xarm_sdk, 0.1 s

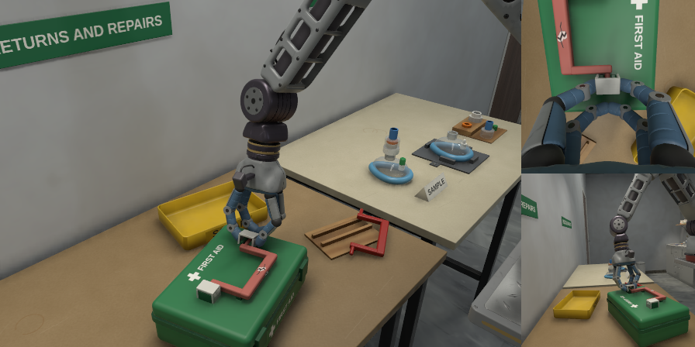R 731 266 105, -8 25 -96, 95 30 -1, 24, tips 18 -20 146, 18 20 146, -18 4 140, -18 -5 141. Camera 234 759 627, 61 -63 -49, -72 -70 0
arm.set_servo_cartesian([730.5, 266.2, 104.9, -179.7, -15.3, 107.5])
arm.set_gripper_position(165)
arm.move_thumb(18.3, -20.0, 145.7)
arm.move_index(18.4, 20.4, 146.1)
arm.move_middle(-18.4, 4.5, 140.4)
arm.move_ring(-18.4, -4.6, 140.5)

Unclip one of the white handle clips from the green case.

arm.set_servo_cartesian([730.7, 266.4, 113.8, -179.7, -9.6, 107.6])
arm.set_gripper_position(64)
arm.move_thumb(18.4, 20.2, 121.1)
arm.move_index(18.4, -32.7, 106.3)
arm.move_middle(-18.4, -30.2, 112.8)
arm.move_ring(-18.4, 30.3, 113.0)
